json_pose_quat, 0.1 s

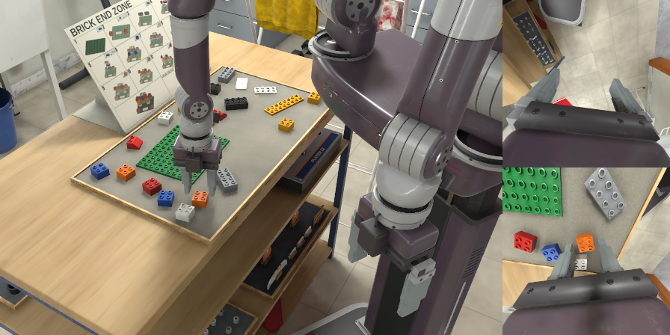R 361 -245 53, -1 0 -100, -79 62 1, 44. L 317 266 259, 0 0 -100, 0 100 0, 94. Base. Camera 713 592 832, -39 -68 -62, -87 49 1
{"right": {"position": [0.361, -0.245, 0.053], "rotation": [0.003, 0.439, -0.899, -0.002], "gripper": 0.044}, "left": {"position": [0.317, 0.266, 0.259], "rotation": [0.000, 0.000, -1.000, 0.000], "gripper": 0.094}, "base": [0.000, 0.000, 0.000]}

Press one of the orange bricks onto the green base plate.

{"right": {"position": [0.361, -0.245, 0.039]}, "left": {"position": [0.317, 0.265, 0.259]}}
